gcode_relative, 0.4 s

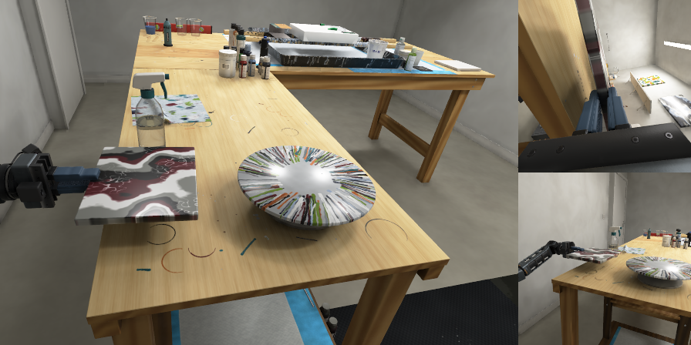R 690 -115 929, -7 -100 0, 0 0 100, 14. Camera 96 -259 1315, 80 -26 -53, -25 -96 9

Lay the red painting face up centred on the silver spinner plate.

G91 G1 X0.3 Y-28.9 Z19.4 A-0.1 B0.1 C-0.5 S0.0
